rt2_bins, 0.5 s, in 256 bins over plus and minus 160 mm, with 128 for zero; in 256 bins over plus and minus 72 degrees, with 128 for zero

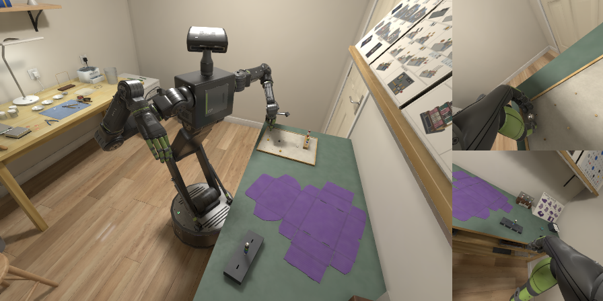R 255 -440 342, 0 0 -100, 100 0 0, 96, tips 15 -12 123, 21 106 124, 4 106 125, -13 107 122, -28 104 102. L 173 490 30, 1 0 -100, 45 -90 0, 23, tips 15 -28 125, 24 -66 125, 7 -66 126, -10 -40 65, -22 -40 59. Base. Camera 853 -756 835, -53 60 -60, 72 69 6

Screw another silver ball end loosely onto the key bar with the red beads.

0 128 128 128 128 128 128 0 128 128 128 128 128 128 128 128 128 128 128 128 128 128 128 127 128 154 128 128 128 193 128 128 128 128 128 128 128 128 128 128 128 128 128 128 128 128 128 128
